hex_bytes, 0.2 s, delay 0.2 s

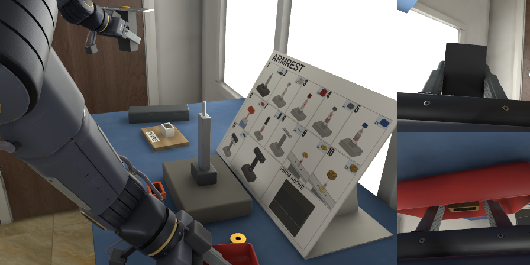R 43 443 411, 71 71 -1, 2 0 100, 58. L -217 223 1184, 46 50 73, -85 0 53, 49. Base. Camera 467, 0 42 91, 100 0 0

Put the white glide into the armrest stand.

7BA8685CC77C80477D7878008037FD800800800A5D800800800
